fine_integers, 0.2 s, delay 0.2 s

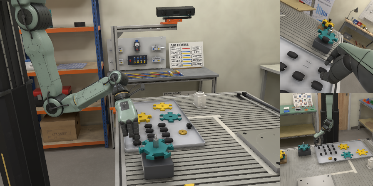R 529 -117 47, 17 4 -98, 23 -97 0, 15, tips 20 32 149, 20 80 150, 8 53 89, -13 49 80. Base. Camera 687 -980 517, -15 94 -30, 99 14 -4
52944,-11747,4695,-30870,-3673,-2757,1531,1959,3216,14867,2042,8044,15009,825,5270,8909,-1338,4868,7980,0,0,0

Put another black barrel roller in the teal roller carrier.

52948,-11758,2914,-30876,-3671,-2755,1536,1973,3203,14870,2017,7979,14995,820,5280,8931,-1341,4868,7991,0,0,-2
